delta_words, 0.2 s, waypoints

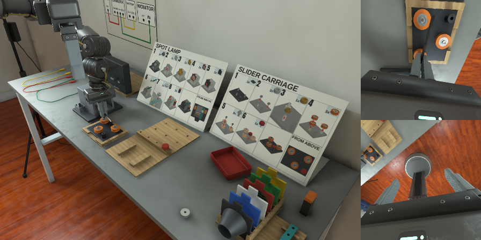R -209 203 519, 0 100 0, 40 0 -92, 110. L -324 620 984, 0 100 -1, -83 0 -56, 4. Base. Camera 680, 0 55 83, 100 0 0

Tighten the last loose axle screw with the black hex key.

R right 0 L left 4 near 2 cw 29 close 4 B500500500
